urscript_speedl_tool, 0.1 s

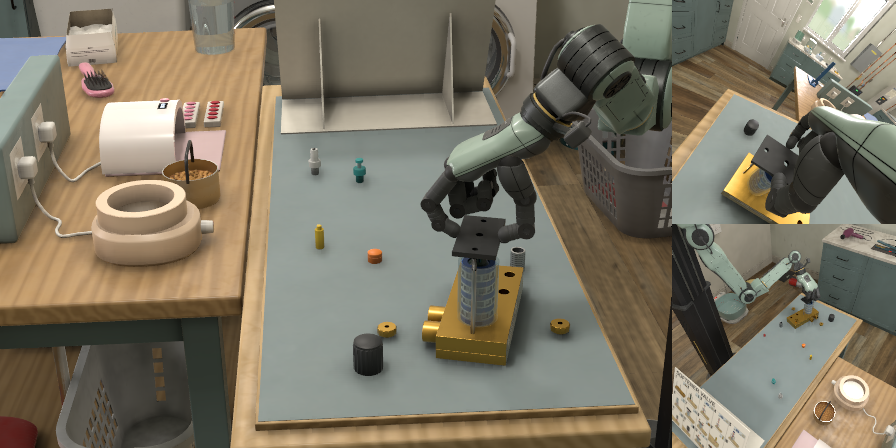R 159 642 1258, -3 100 -4, -97 -2 24, 29, tips 22 24 131, 22 89 131, 8 54 76, -14 52 68. Base. Camera 808, -1 44 90, 100 3 0

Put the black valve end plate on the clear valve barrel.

speedl(in_tool([0.000, -0.004, 0.012, 0.00, 0.00, 0.00]), a=5)
rq_move(224)
set_thumb([0.000, 0.000, 0.000])
set_index([0.000, 0.000, 0.000])
set_middle([0.000, 0.000, 0.000])
set_ring([0.000, 0.000, 0.000])
set_base([0.000, 0.000, 0.00])
